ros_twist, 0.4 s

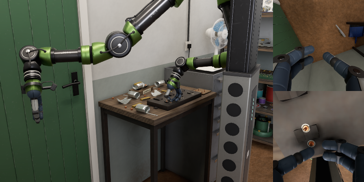R 295 -146 37, 0 0 -100, -37 -93 0, 13, tips 0 -16 130, 12 15 131, -12 14 130. L 493 679 183, 0 0 -100, -77 64 0, 17, tips 0 17 146, 12 -17 147, -12 -17 147. Base. Camera -346 1274 558, 52 -81 -28, -85 -53 -2

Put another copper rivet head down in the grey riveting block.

right_twist: {linear: {x: 0.022, y: 0.026, z: 0.017}, angular: {x: 0.00, y: 0.00, z: 0.00}}
right_gripper: {position: 0.013}
right_thumb: {thumb_x: 0.000, thumb_y: 0.000, thumb_z: 0.000}
right_index: {index_x: 0.000, index_y: 0.000, index_z: 0.000}
right_middle: {middle_x: 0.000, middle_y: 0.000, middle_z: 0.000}
left_twist: {linear: {x: 0.000, y: 0.000, z: 0.000}, angular: {x: 0.00, y: 0.00, z: 0.00}}
left_gripper: {position: 0.017}
left_thumb: {thumb_x: 0.000, thumb_y: 0.000, thumb_z: 0.000}
left_index: {index_x: 0.000, index_y: 0.000, index_z: 0.000}
left_middle: {middle_x: 0.000, middle_y: 0.000, middle_z: 0.000}
cmd_vel: {linear: {x: 0.000, y: 0.000}, angular: {z: 0.000}}
